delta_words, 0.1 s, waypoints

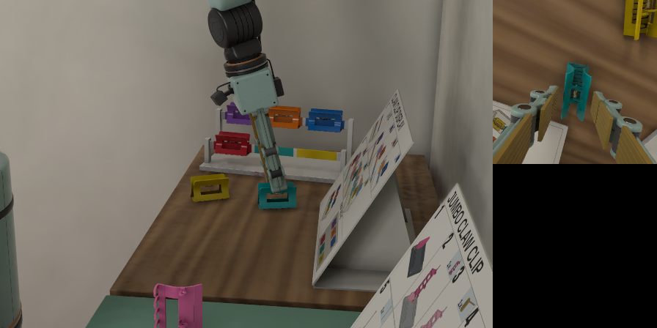R 67 535 1678, 26 97 4, -15 0 99, 51. Camera 1386, 0 29 96, 100 -1 0

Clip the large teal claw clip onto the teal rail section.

R left 1 tipright 1 close 27
